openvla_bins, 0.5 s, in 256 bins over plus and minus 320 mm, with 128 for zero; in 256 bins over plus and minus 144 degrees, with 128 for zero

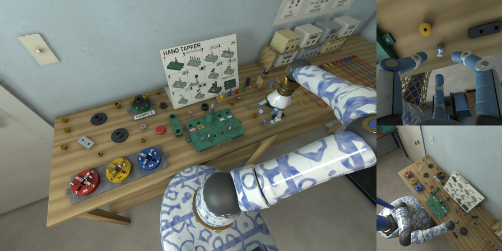R 386 -50 760, 0 57 82, 91 34 -25, 49, tips 0 -32 146, 28 16 146, -28 17 147. Base. Head -22 55. Camera 675, 0 -57 -82

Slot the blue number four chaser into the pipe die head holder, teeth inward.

128 130 131 128 129 129 88 128 128 128 128 128 128 128 128 128 128 128 128 128 128
